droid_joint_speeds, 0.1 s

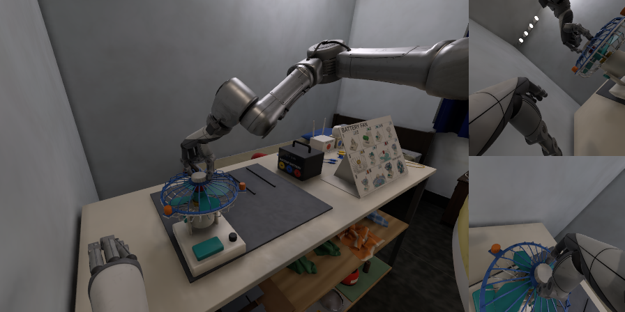R joints 87 44 -93 118 45 -68 94, 627 -14 231, 0 0 -100, 98 21 0, 29, tips 13 20 134, 16 81 135, 7 48 68, -11 47 60. L joints -15 18 -15 125 -14 -17 15, 544 256 156, 81 -3 -59, -56 28 -78, 104, tips 9 10 133, 25 -112 135, 7 -113 135, -11 -113 131. Torso joints 762. Base. Camera 210 315 507, 60 -69 -39, -76 -65 -1

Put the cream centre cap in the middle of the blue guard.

[0.00, 0.00, 0.00, 0.00, 0.00, 0.00, 0.00, 0.69, 0.000, 0.000, 0.000, 0.000, 0.000, 0.000, 0.000, 0.003, 0.015, 0.000, -0.002, 0.019, 0.00, 0.00, 0.00, 0.00, 0.00, 0.00, 0.00, 0.00, 0.000, 0.000, 0.000, 0.000, 0.000, 0.000, 0.000, 0.000, 0.000, 0.000, 0.000, 0.000, 0.000, 0.000, 0.000, 0.00]
